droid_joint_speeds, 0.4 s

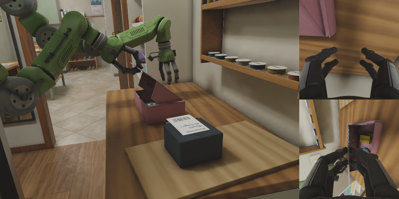R joints -44 -39 66 101 113 108 0, 467 -19 1043, 77 -2 -64, -64 2 -77, 0, tips 19 -8 145, 18 5 145, -18 5 145, -18 -8 146. L joints -4 32 34 42 136 125 49, 672 158 936, 13 0 -99, 3 100 0, 60, tips 19 38 147, 18 -38 147, -18 -38 147, -18 38 147. Torso joints 722. Base. Camera 257 -815 1193, 28 90 -32, 95 -32 -6

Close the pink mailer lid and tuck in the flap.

[0.00, 0.00, 0.00, 0.00, 0.00, 0.00, 0.00, 1.00, 0.000, 0.000, 0.000, 0.000, 0.000, 0.000, 0.000, 0.000, 0.000, 0.000, 0.000, 0.000, -0.40, 0.27, -0.28, -0.12, 0.03, -0.11, 0.45, 0.46, 0.000, 0.010, 0.000, 0.000, -0.011, 0.000, 0.000, -0.011, 0.000, 0.000, 0.011, 0.000, 0.000, 0.000, 0.000, 0.000]
